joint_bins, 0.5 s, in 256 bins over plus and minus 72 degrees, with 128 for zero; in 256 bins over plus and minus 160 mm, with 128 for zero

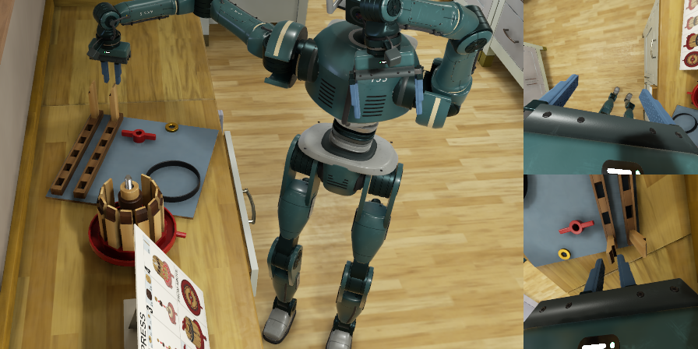R joints 79 119 -81 80 -85 90 -51, 140 -713 1101, 0 0 -100, 22 -98 0, 24. L joints 153 3 -128 53 -46 111 -139, 459 126 1473, 18 29 -94, 20 -95 -26, 110. Torso joints 502. Base. Camera 1561 210 2239, -71 -22 -67, -35 93 7

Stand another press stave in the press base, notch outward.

129 128 118 129 129 119 129 56 128 128 128 128 128 128 128 255 128 128 128 128
